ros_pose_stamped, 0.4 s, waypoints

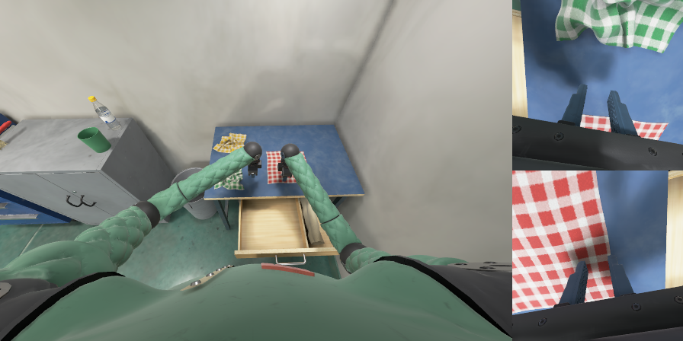R 669 -191 835, 0 0 -100, -100 3 0, 30. L 682 -14 869, 12 0 -99, 99 -4 12, 31. Base. Camera 136 -3 1654, 58 -3 -81, -5 -100 0
right_pose: {position: {x: 0.6691, y: -0.1909, z: 0.8349}, orientation: {x: -0.698, y: 0.716, z: 0.002, w: 0.001}}
right_gripper: {position: 0.0299}
left_pose: {position: {x: 0.6823, y: -0.0136, z: 0.8692}, orientation: {x: 0.719, y: 0.692, z: 0.043, w: 0.043}}
left_gripper: {position: 0.0309}
base: {forward: 0.0000, left: 0.0000, turn_left: 0.000}

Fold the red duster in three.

right_pose: {position: {x: 0.6639, y: -0.2766, z: 0.8355}, orientation: {x: -0.698, y: 0.716, z: 0.002, w: 0.001}}
left_pose: {position: {x: 0.6738, y: -0.0913, z: 0.8441}, orientation: {x: 0.718, y: 0.695, z: 0.013, w: 0.012}}
base: {forward: 0.0001, left: 0.0001, turn_left: 0.001}
